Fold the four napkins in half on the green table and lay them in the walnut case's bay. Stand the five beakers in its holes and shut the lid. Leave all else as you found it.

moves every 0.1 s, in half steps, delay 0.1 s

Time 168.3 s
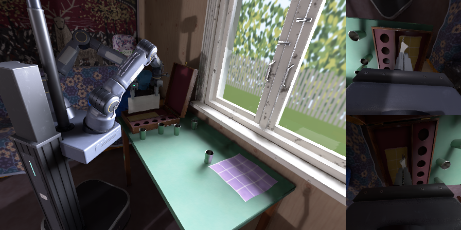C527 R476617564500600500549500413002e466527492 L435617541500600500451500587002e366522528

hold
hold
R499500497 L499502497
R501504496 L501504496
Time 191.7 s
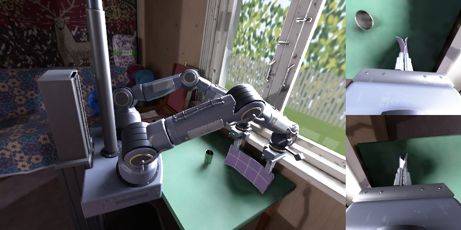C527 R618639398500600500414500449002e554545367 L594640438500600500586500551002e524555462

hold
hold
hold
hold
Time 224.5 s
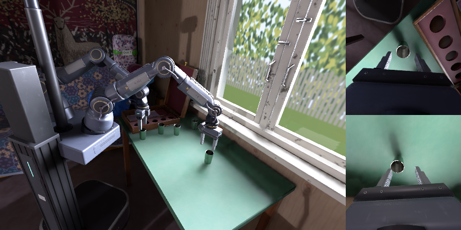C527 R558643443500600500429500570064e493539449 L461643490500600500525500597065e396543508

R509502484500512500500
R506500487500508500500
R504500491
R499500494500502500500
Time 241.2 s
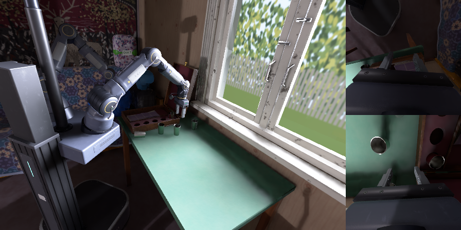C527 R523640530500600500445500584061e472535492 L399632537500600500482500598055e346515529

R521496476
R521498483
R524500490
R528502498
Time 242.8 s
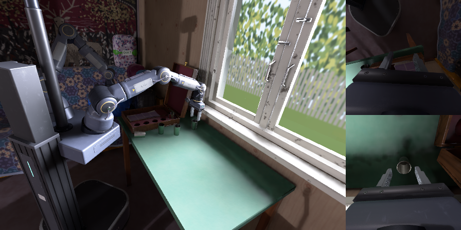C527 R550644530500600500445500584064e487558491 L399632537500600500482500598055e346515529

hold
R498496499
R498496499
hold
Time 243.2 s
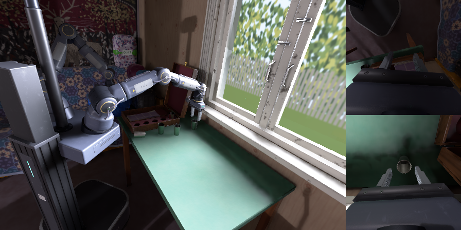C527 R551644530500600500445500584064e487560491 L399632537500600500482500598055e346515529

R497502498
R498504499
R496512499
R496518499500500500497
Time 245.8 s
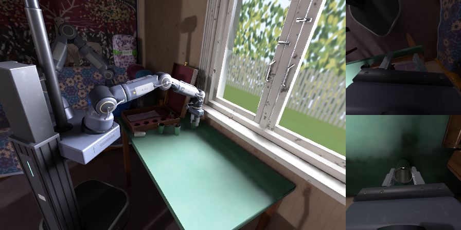C527 R550656530500600500445500584045e488567492 L399632537500600500482500598055e346515529

hold
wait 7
R496496499
hold
hold
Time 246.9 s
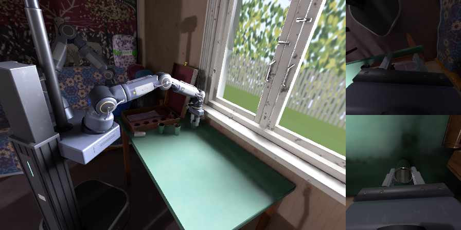C527 R550656530500600500445500584045e488567492 L399632537500600500482500598055e346515529

hold
R498492499
R497488498
R497480498
R497472498
R497464498
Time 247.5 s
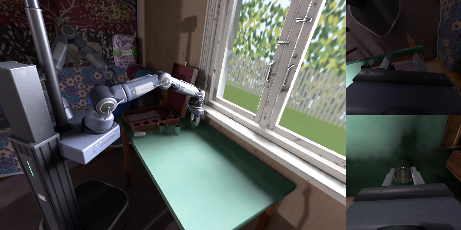C527 R550654530500600500445500584045e488564492 L399632537500600500482500598055e346515529

R495462497
R493460495
R495460497
R494462498
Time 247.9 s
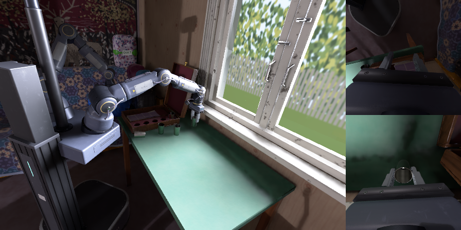C527 R550648530500600500445500584045e487560491 L399632537500600500482500598055e346515529

R492464497
R492468497
R492472494
R487480494
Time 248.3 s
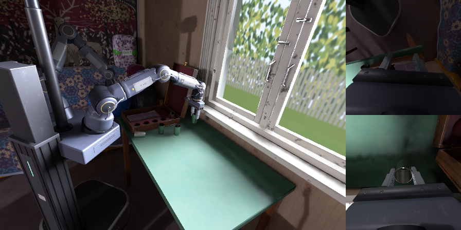C527 R549641530500600500445500584045e486555491 L399632537500600500482500598055e346515529

R482482495
R473486494
R466486493
R458486491e473458504
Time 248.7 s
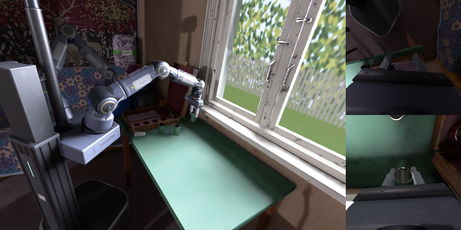C527 R545637528500600500445500584045e483547489 L399632537500600500482500598055e346515529

R451486493e471456504
R447486493
R445488492
R445490492
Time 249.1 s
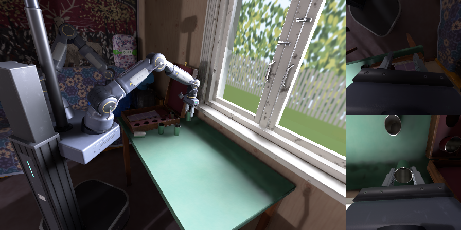C527 R537635527500600500445500584045e478540490 L399632537500600500482500598055e346515529

R446492494
R445492499
R450494502
R455496506
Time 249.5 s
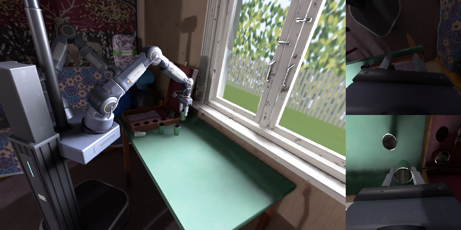C527 R526634526500600500445500584045e473532488 L399632537500600500482500598055e346515529

R454498510
R451498515
R449498518
R446500522
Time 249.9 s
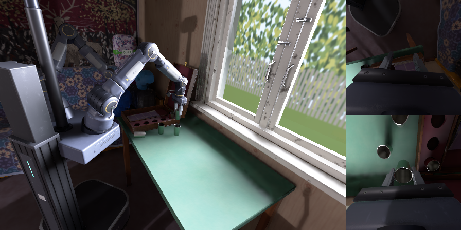C527 R515634529500600500445500584045e467527489 L399632537500600500482500598055e346515529

R447502524
R448502527
R449502528
R453502526
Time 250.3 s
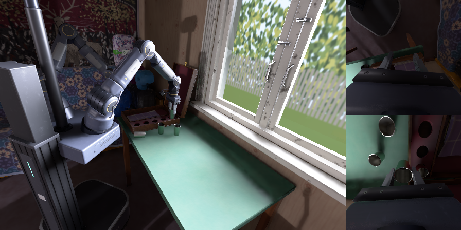C527 R506635533500600500445500584045e463526491 L399632537500600500482500598055e346515529

R460502523
R464502521
R473504518
R480506515
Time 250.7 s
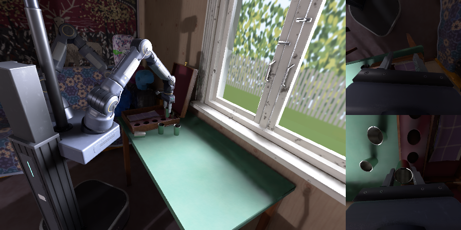C527 R498636538500600500445500584045e459525494 L399632537500600500482500598055e346515529

R484506513
R485508511
R486512510
R488514511
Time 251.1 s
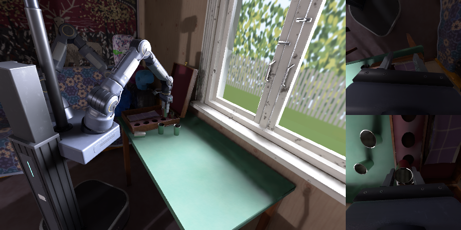C527 R494638541500600500445500584045e458526496 L399632537500600500482500598055e346515529

R489514509
R490512508
R492510504
R493506503
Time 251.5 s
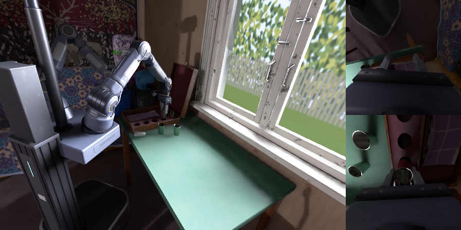C527 R492641544500600500445500584045e457528499 L399632537500600500482500598055e346515529

R494504501
hold
hold
hold
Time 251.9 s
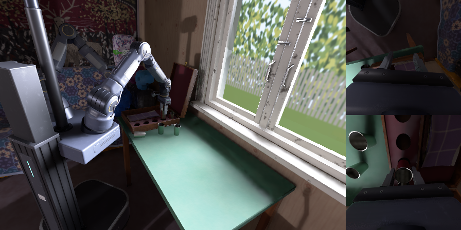C527 R491643544500600500445500584045e457529500 L399632537500600500482500598055e346515529

hold
hold
R498498499
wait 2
R500500500
R499502497
R498506499
R498508499
R498512499
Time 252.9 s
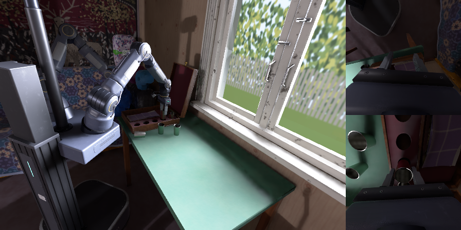C527 R491644544500600500445500584045e458530500 L399632537500600500482500598055e346515529

R498512499
R498514499
R498516499
R498516499
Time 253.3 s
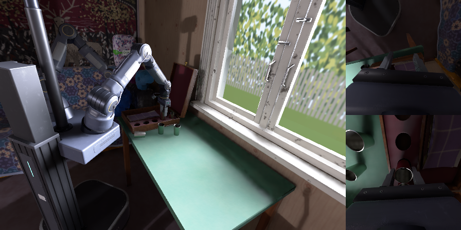C527 R491647544500600500445500584045e458532501 L399632537500600500482500598055e346515529

R498514499
R498512499
R498510499
R500508500
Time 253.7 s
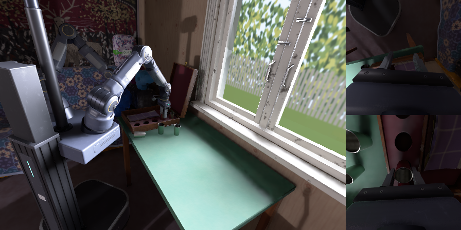C527 R491651544500600500445500584045e459534502 L399632537500600500482500598055e346515529

R500508500
R498508499
R498506499
R498506499
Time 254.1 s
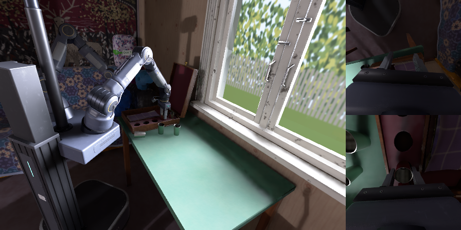C527 R492653544500600500445500584045e460536503 L399632537500600500482500598055e346515529

R498504499
R497504498
hold
hold
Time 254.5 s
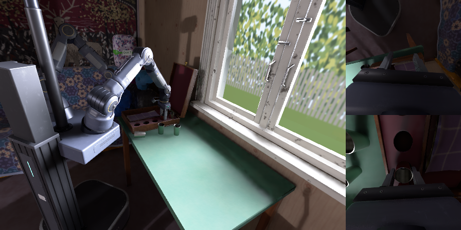C527 R492654545500600500445500584045e460536504 L399632537500600500482500598055e346515529

R498502499500500500513
R498500499
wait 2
R497496498
R497490498
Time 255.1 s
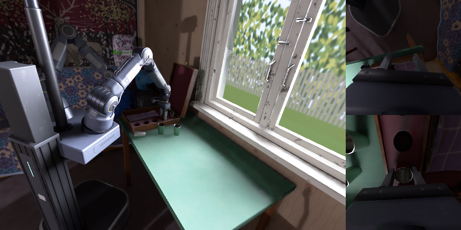C527 R492654545500600500445500584055e459536504 L399632537500600500482500598055e346515529

R499480497
R499476497
R499470497
R498468496
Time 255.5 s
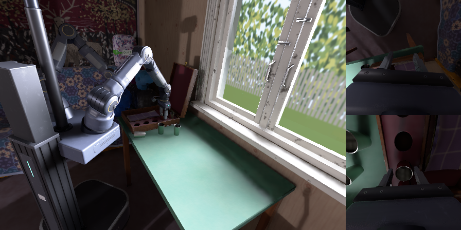C527 R491651544500600500445500584058e459533502 L399632537500600500482500598055e346515529

R499468494
R499470494
R501474496
R501480496
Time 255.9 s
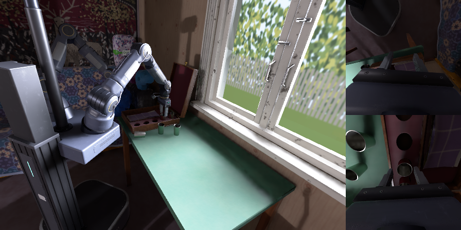C527 R492645544500600500445500584058e458530500 L399632537500600500482500598055e346515529

R504484491
R510488482
R518492471
R523492463500500500503
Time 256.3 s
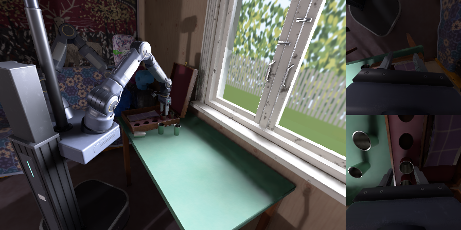C527 R493642542500600500445500584058e458528498 L399632537500600500482500598055e346515529

R528492456
R533492452
R535494449
R533496448500500500504
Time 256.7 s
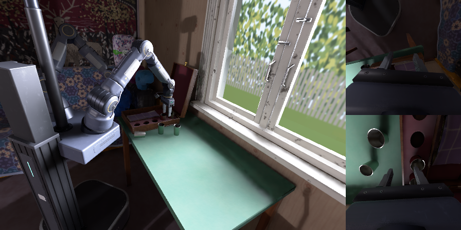C527 R499641534500600500445500584058e461526493 L399632537500600500482500598055e346515529

R531496451
R529496454
R525498459
R524500461
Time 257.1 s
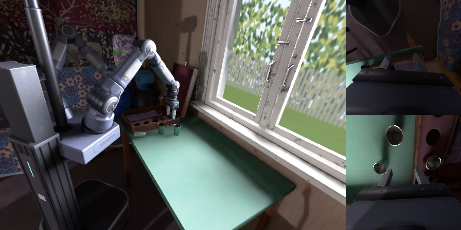C527 R506640524500600500445500584062e466525487 L399632537500600500482500598055e346515529

R526502462
R524504461
R523506463
R522508464500500500503
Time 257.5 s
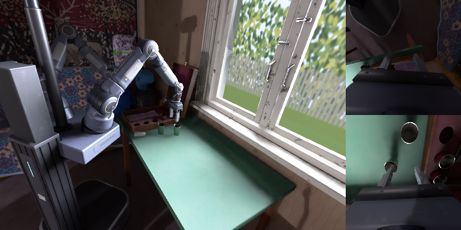C527 R512641516500600500445500584062e469525484 L399632537500600500482500598055e346515529

R519508469
R516506472
R512504479
R507502486
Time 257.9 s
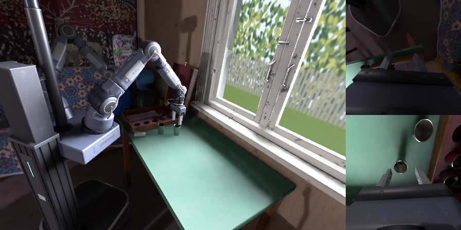C527 R516643510500600500445500584065e472526481 L399632537500600500482500598055e346515529

hold
R499498497
hold
hold
R498500499
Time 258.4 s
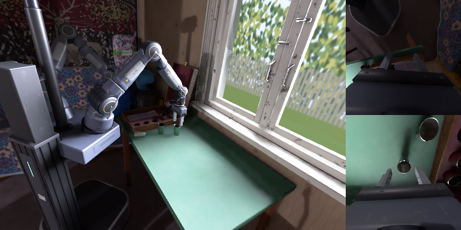C527 R518644508500600500445500584065e473526480 L399632537500600500482500598055e346515529

R497506501500500500497
R497512501
R497518501
R498522499
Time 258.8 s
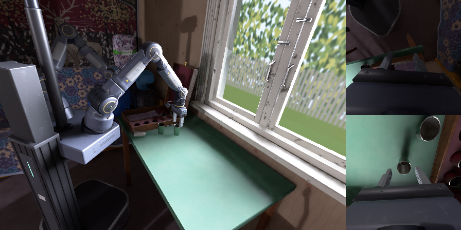C527 R517646508500600500445500584062e474527481 L399632537500600500482500598055e346515529

R498526499
R498526499
R496526499501500498497
R497524501
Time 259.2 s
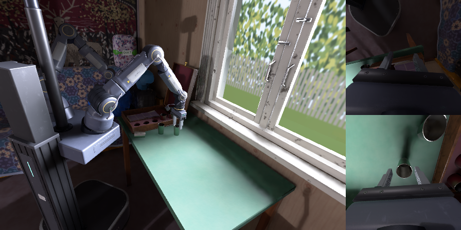C527 R518651508500600500445500584059e476531482 L399632537500600500482500598055e346515529

R496522499
R498514499
R498508499
R498504499
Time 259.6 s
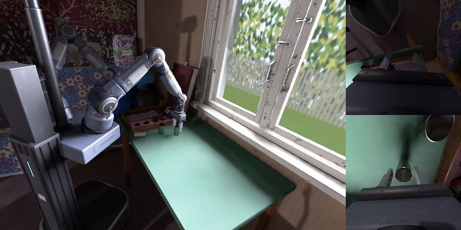C527 R517656508500600501445500584059e477533484 L399632537500600500482500598055e346515529

hold
hold
R498496499500500500492
hold
hold
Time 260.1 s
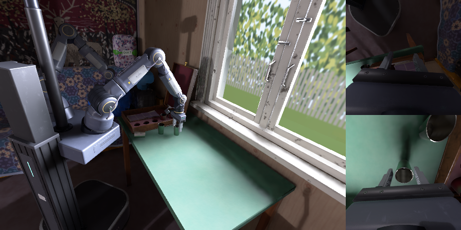C527 R517656508500600501445500584059e478534484 L399632537500600500482500598055e346515529

R498498499500500500492
hold
R498498499500500500492
hold
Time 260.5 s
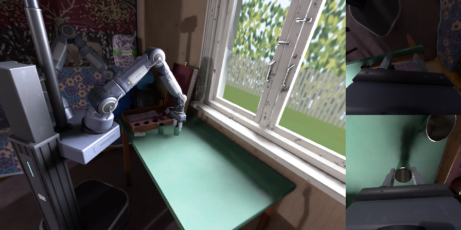C527 R518656508500600500445500584045e478534484 L399632537500600500482500598055e346515529

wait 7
R496494499
R496490499
R497480501
R498472499
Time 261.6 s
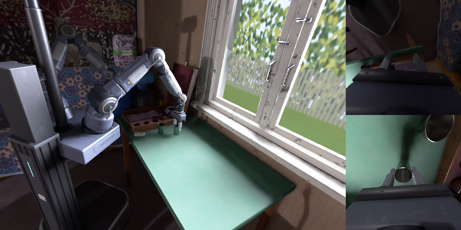C527 R517655508500600500445500584045e477533484 L399632537500600500482500598055e346515529

R496466499
R496462499
R494458501
R494458501
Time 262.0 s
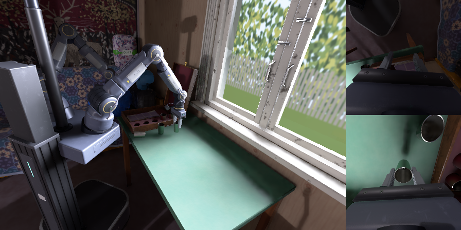C527 R517649508500600501445500584045e475529482 L399632537500600500482500598055e346515529

R492462502
R493464503
R492468502
R492474502
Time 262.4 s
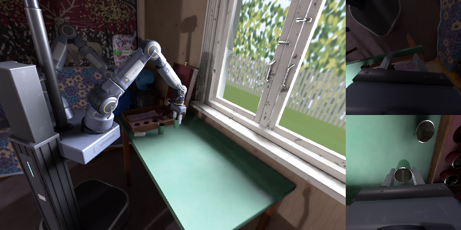C527 R516641509500600501445500584045e472525480 L399632537500600500482500598055e346515529

R487480505
R482482509
R473484515
R466486521
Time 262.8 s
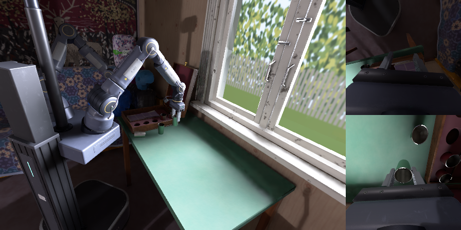C527 R513637510500600500445500584045e469522479 L399632537500600500482500598055e346515529

R459486525
R455488527
R452488530
R452490530500500500492
